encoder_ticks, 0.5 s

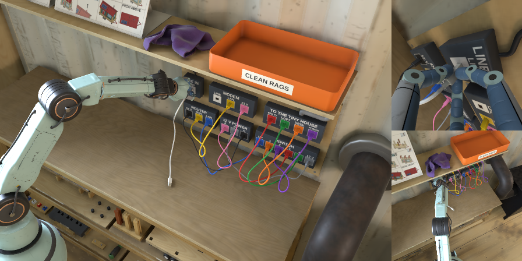R joints 22 31 75 48 25 -4, 725 -212 289, 78 0 -62, 37 -80 47, 8, tips 0 -14 145, 6 3 143, -12 8 146. Torso joints 283. Base. Camera -338 -902 1298, 61 38 -70, 52 -85 0
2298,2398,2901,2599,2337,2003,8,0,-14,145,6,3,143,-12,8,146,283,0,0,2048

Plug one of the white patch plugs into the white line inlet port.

2296,2407,2883,2586,2341,2019,0,-1,0,137,0,-1,138,1,-5,137,283,0,0,2048
